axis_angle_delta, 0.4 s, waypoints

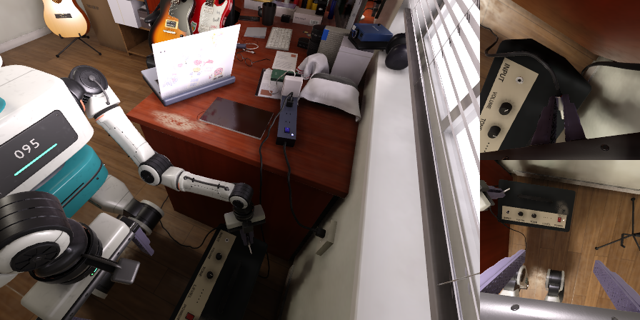R 458 -119 814, 0 0 -100, 0 -100 0, 128. L 612 185 454, 19 -10 -98, 78 62 9, 12. Camera 678 -120 1299, -23 59 -77, 92 40 4

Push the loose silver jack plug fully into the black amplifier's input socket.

right position: 0.0 0.0 0.0
left position: -1.9 0.8 3.6; rotation: 0.71 0.06 -0.70 27.3; gripper: 0.0
